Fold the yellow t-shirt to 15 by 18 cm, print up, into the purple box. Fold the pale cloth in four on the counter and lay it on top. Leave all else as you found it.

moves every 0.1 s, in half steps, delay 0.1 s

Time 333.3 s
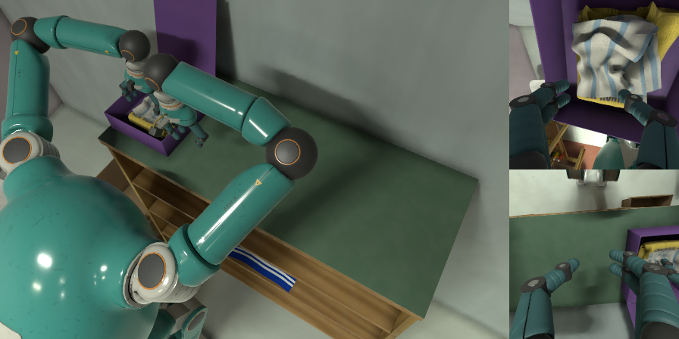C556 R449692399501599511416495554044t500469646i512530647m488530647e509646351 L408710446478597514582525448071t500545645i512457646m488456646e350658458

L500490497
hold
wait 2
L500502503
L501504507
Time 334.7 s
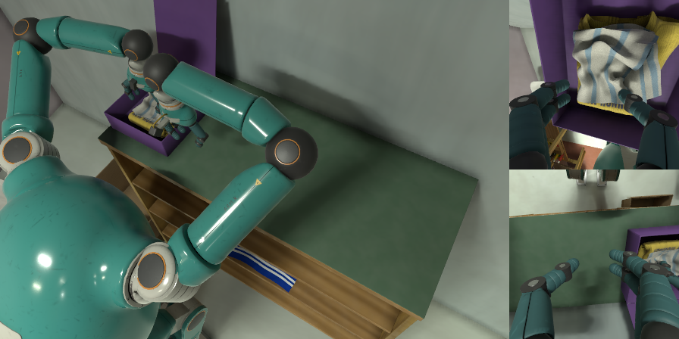C556 R449692399501599511416495554044t500469646i512530647m488530647e509646351 L409713449478596515582526448071t500545645i512457646m488456646e350660459

L502520499
L502514496
L502508487
L503504482
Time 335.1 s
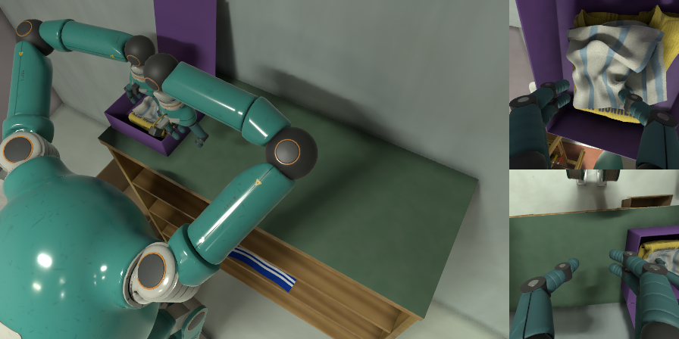C556 R449692399501599511416495554044t500469646i512530647m488530647e509646351 L410716448478596515582526449071t500545645i512457646m488456646e351661459

L503500476
L503496476
L503492482
L502488487
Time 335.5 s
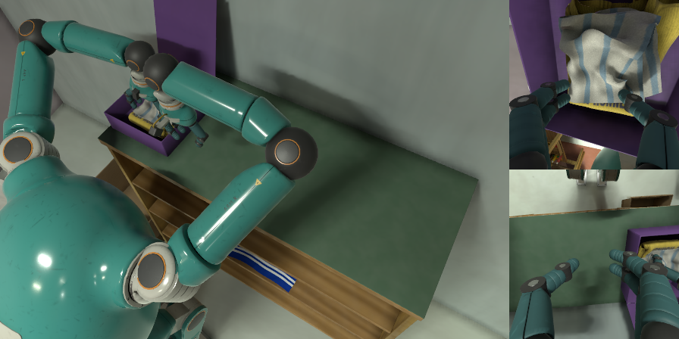C556 R449692399501599511416495554044t500469646i512530647m488530647e509646351 L410716443478596515582526448071t500545645i512457646m488456646e353661459

L501484492
L500480494e500484494
L499480496
L499482498
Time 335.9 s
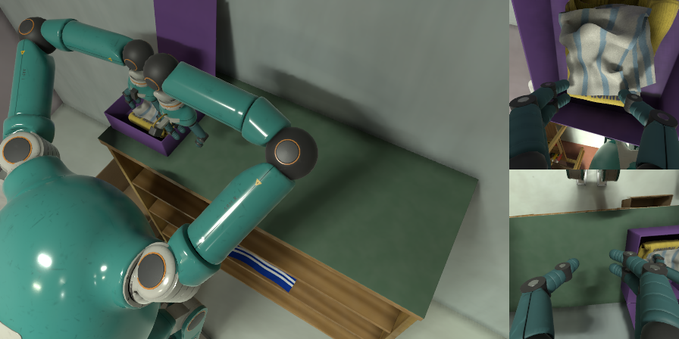C556 R449692399501599510416495554044t500469646i512530647m488530647e509646351 L410712442478596515582526448071t500545645i512457646m488456646e354658458

L497484500
L497484500
L499486498
L499488498
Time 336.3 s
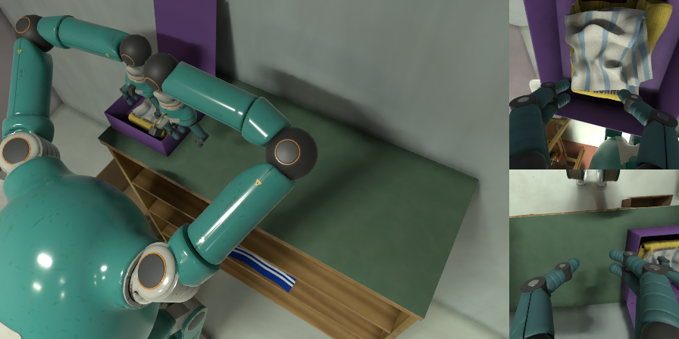C556 R449692399501599511416495554044t500469646i512530647m488530647e509646351 L410709441478597515582526448071t500545645i512457646m488456646e353657458

L499490498
L498492501
L498494501
hold
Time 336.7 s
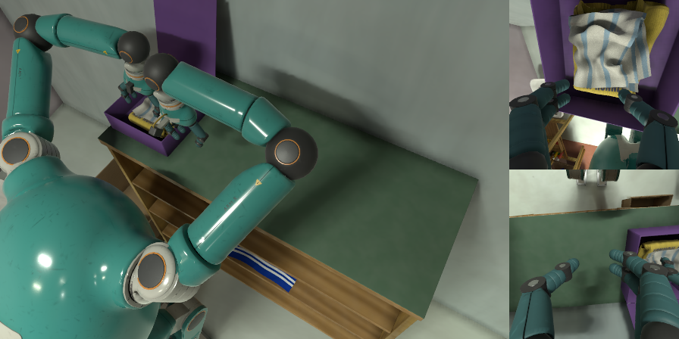C556 R449692399501599511416495554044t500469646i512530647m488530647e509646351 L410707441478596515582526449071t500545645i512457646m488456646e353656458

hold
hold
L499494498500502497500
L499488498502502496500
L497480497503500492500
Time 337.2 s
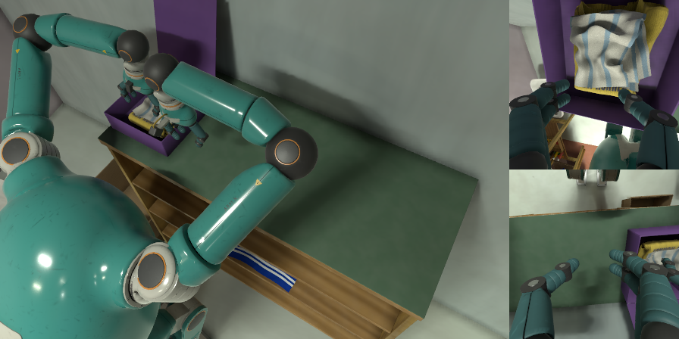C556 R449692399501599511416495554044t500469646i512530647m488530647e509646351 L409706441480597515582525448071t500545645i512457646m488456646e352656458

L496476495505500490500
L495472494505500488500
L493472492507500486500
L492470491508502485500
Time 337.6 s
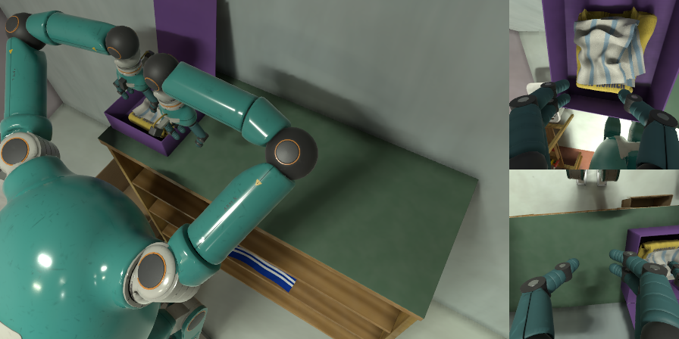C556 R449692399501599511416495554044t500469646i512530647m488530647e509646351 L409701440487597519583521449071t500545645i512457646m488456646e347654456

L491470489510502484500
L490470488508502482500
L488472486508502485500
L488476486507502486500
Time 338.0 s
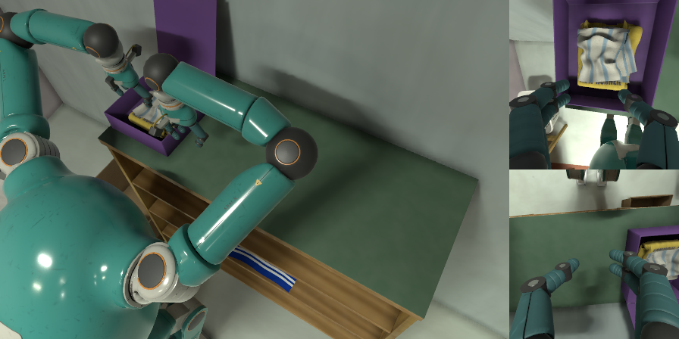C556 R449692399501599511416495554044t500469646i512530647m488530647e509646351 L407695438498597525585515449071t500545645i512457646m488456646e342652455

L491480487505500488500
L491484489505500490500
L492486491505502493500
hold
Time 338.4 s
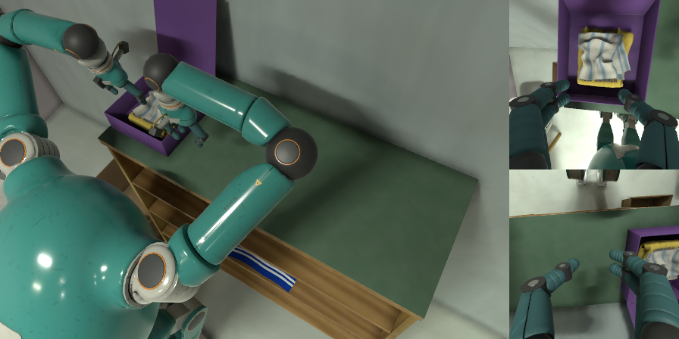C556 R449692399501599511416495554044t500469646i512530647m488530647e509646351 L405691436507595529585509449071t500545645i512457646m488456646e337651453

L499498498502500499500
hold
hold
L504504505498500501500
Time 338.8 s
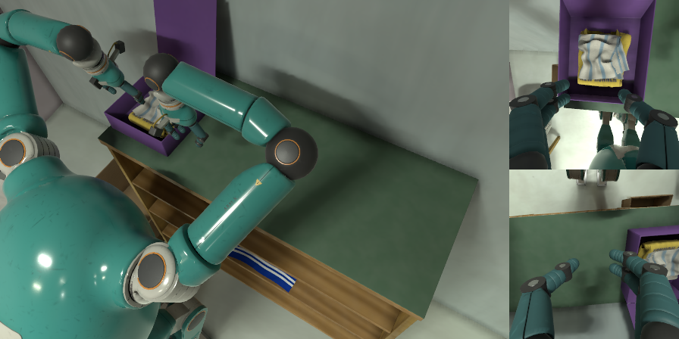C556 R449692399501599511416495554044t500469646i512530647m488530647e509646351 L405689435509595531585509448071t500545645i512457646m488456646e336651452

L511508509497500505500
L515512511495498507500e517496504
L517514514497498508500
L519516516495498510500
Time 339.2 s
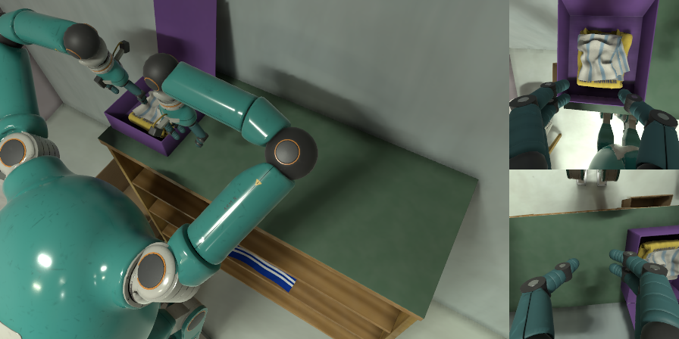C556 R449692399501599511416495554044t500469646i512530647m488530647e509646351 L407691437505596529585510449071t500545645i512457646m488456646e340650453

L520520517494498511500
L520522517494500511500
L520524517494500511500
L520526517495498512500
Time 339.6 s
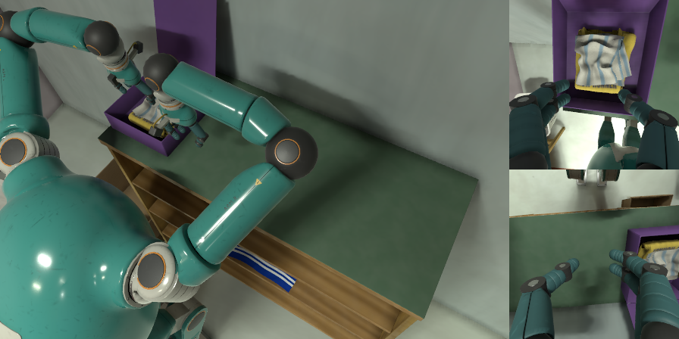C556 R449692399501599511416495554044t500469646i512530647m488530647e509646351 L411695440498597525585514449071t500545645i512457646m488456646e345652455

L520528517493498514500
L519530516493498514500
L517532514493498514500
L517532514494500511500
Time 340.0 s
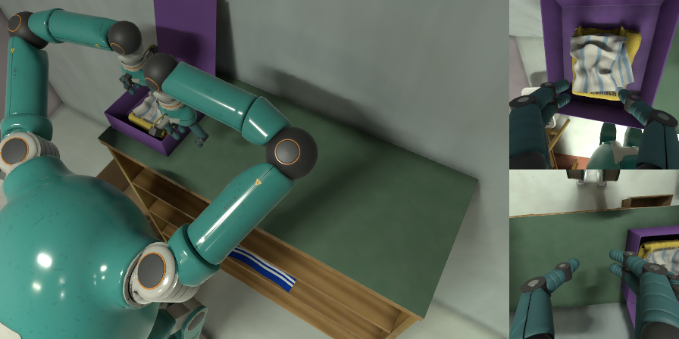C556 R449692399501599511416495554044t500469646i512530647m488530647e509646351 L415702444487597519584521449071t500545645i512457646m488456646e354655457

L517532514494500508500
L515532511497500505500
L512534508497500505500
L510532505497500505500
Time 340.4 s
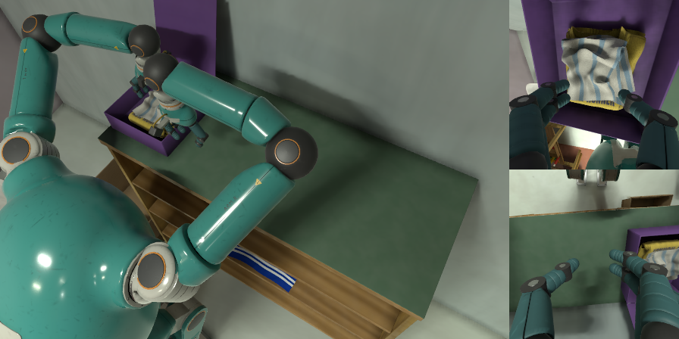C556 R449692399501599511416495554044t500469646i512530647m488530647e509646351 L418709446481597515582524448071t500545645i512457646m488456646e359659459

L507530505498500504500
L503526503500500503500e506502500
L500524500e503502500
L499520498
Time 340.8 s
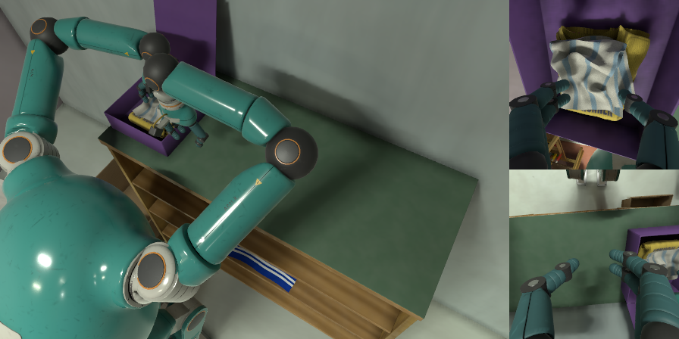C556 R449692399501599511416495554044t500469646i512530647m488530647e509646351 L419714447478597514582526448071t500545645i512457646m488456646e361660459

L500516500
L500510500
hold
hold
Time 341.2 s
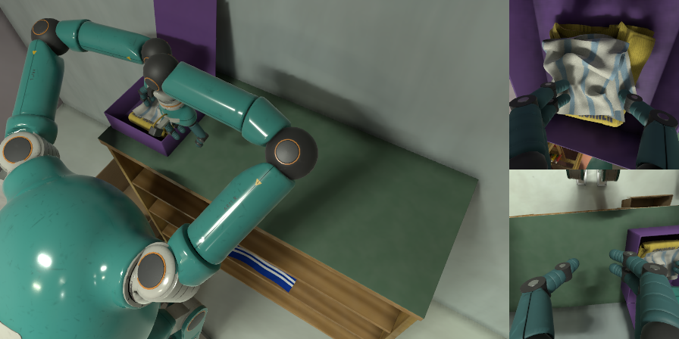C556 R449692399501599511416495554044t500469646i512530647m488530647e509646351 L419718447478597514581526448071t500545645i512457646m488456646e361661460

hold
L499500498
L496500498
L493500495
L492500494
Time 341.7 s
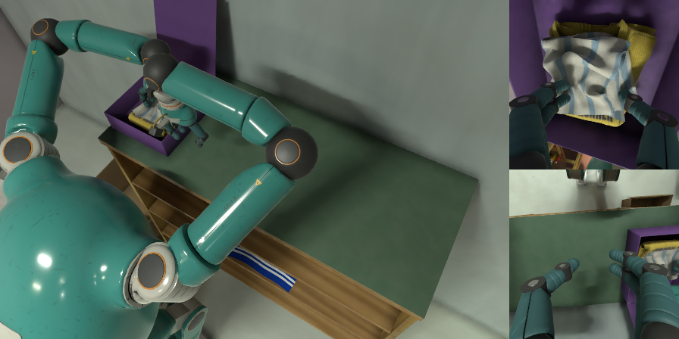C556 R449692399501599511416495554044t500469646i512530647m488530647e509646351 L418718446478597514582526448071t500545645i512457646m488456646e360661460

L492498494t500501500
L492498494
L492498494
L492498494
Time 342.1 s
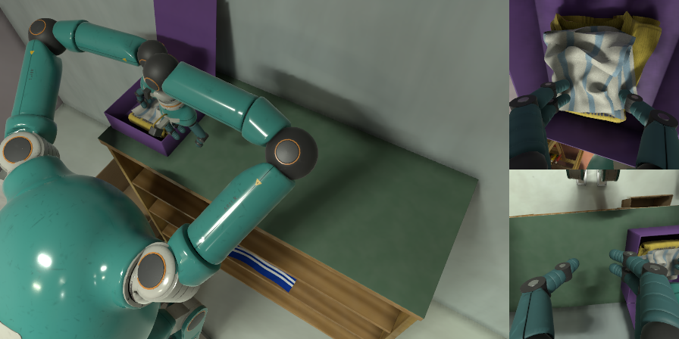C556 R449692399501599511416495554044t500469646i512530647m488530647e509646351 L417718445478597514582526448072t500545645i512457646m488456646e359661460

L493496492
L496496495
hold
L499500498
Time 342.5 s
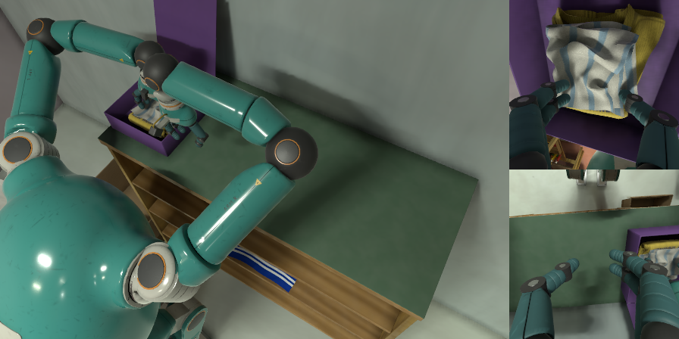C556 R449692399501599511416495554044t500469646i512530647m488530647e509646351 L416717444478597514582526448072t500545645i512457646m488456646e358661460

hold
hold
hold
L498494501
L498486501
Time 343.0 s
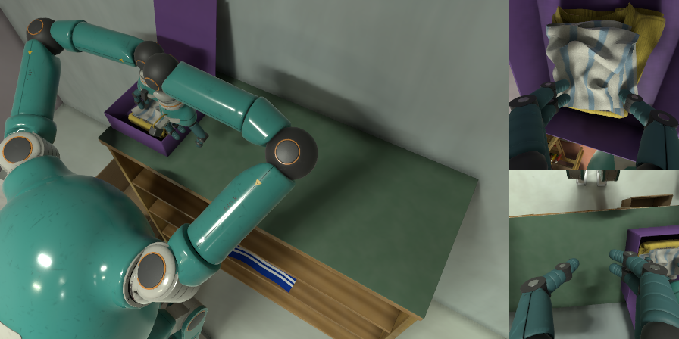C556 R449692399501599511416495554044t500469646i512530647m488530647e509646351 L415717444478597514582526448072t500545645i512457646m488456646e358661460

L498480501
L496476501502500499500
L494472500
L493468498502500496500
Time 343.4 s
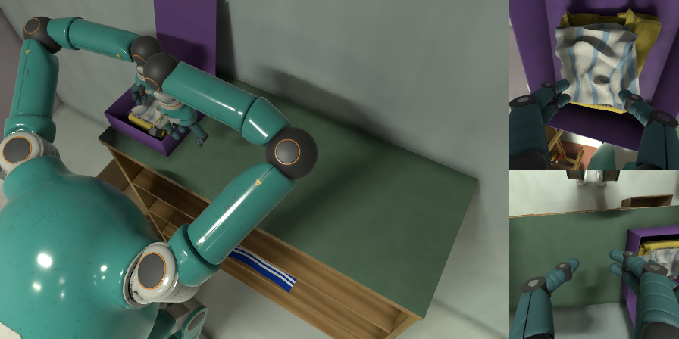C556 R449692399501599511416495554044t500469646i512530647m488530647e509646351 L415712444479597514582526448072t500545645i512457646m488456646e357659459

L493466495502500496500
L490466495502500496500e482472489
L490464495505500493500e478464484
L489464491506500489500e471470485
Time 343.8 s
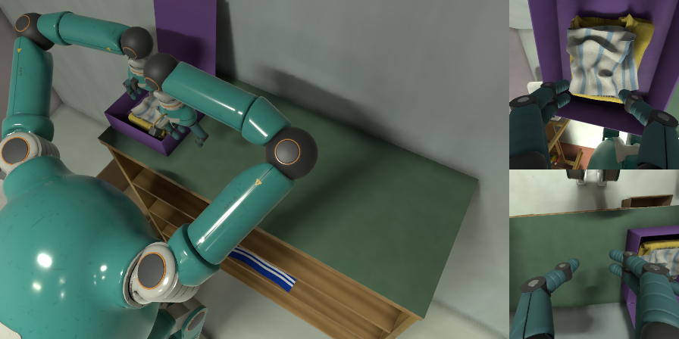C556 R449692399501599511416495554044t500469646i512530647m488530647e509646351 L413705443482597516583524449072t500545645i512457646m488456646e354655458

L487466488508502488500
L484466487508502485500
L484466485508502485500
L483466483509500487500
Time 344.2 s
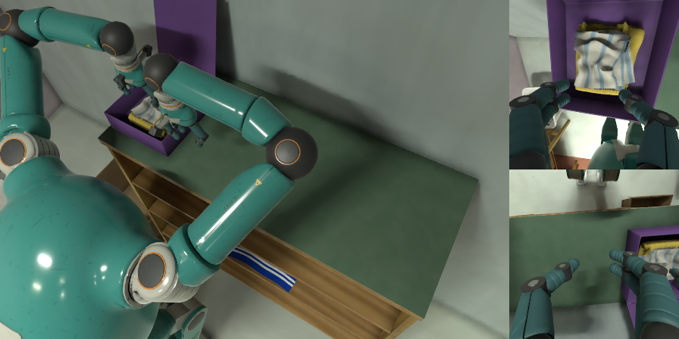C556 R449692399501599511416495554044t500469646i512530647m488530647e509646351 L410697440493597523584518449072t500545645i512457646m488456646e346650454

L481468482508500488500
L481472482508502488500
L481474482508502488500
L483476480506502489500
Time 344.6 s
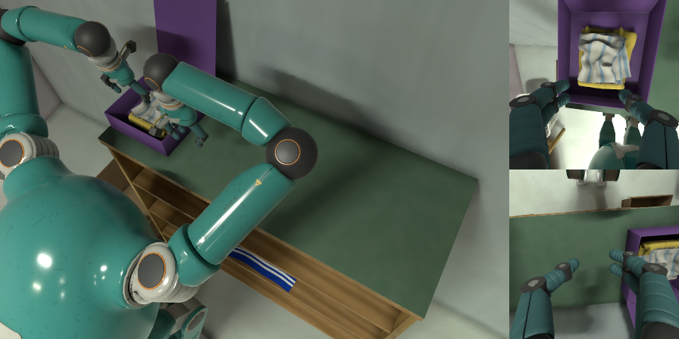C556 R449692399501599511416495554044t500469646i512530647m488530647e509646351 L407690437503596529585513449072t500545645i512457646m488456646e340648452

L483480480505500490500
L486482483505500490500
L487486485503500492500
L490490488503500495500
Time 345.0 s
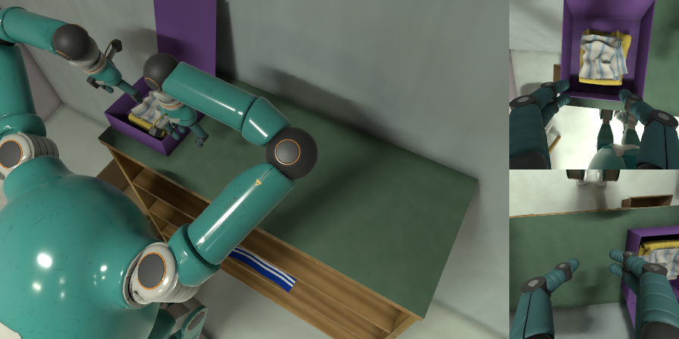C556 R449692399501599511416495554044t500469646i512530647m488530647e509646351 L404687433509594532586509450072t500545645i512457646m488456646e336647451

L495494494
hold
hold
hold
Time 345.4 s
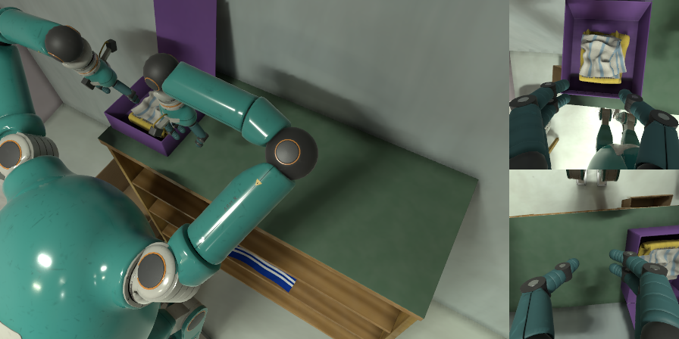C556 R449692399501599511416495554044t500469646i512530647m488530647e509646351 L403686432511594533586508450072t500545645i512457646m488456646e334647450

hold
hold
hold
hold
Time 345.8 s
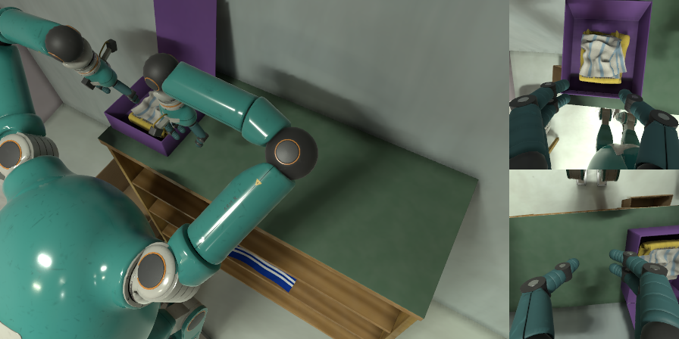C556 R449692399501599511416495554044t500469646i512530647m488530647e509646351 L403686432511594533586508450072t500545645i512457646m488456646e334647450

hold
hold
hold
hold
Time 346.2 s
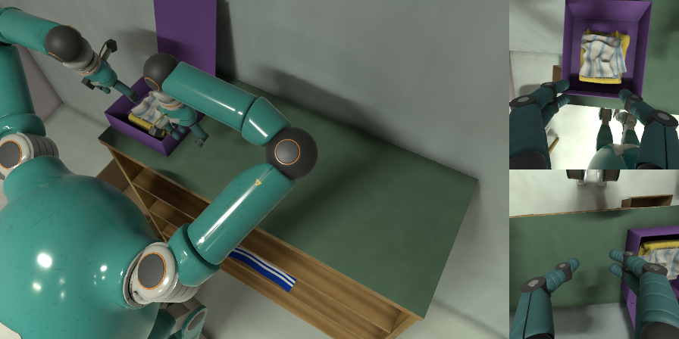C556 R449692399501599511416495554044t500469646i512530647m488530647e509646351 L403686432511594533586508450072t500545645i512457646m488456646e334647450

done
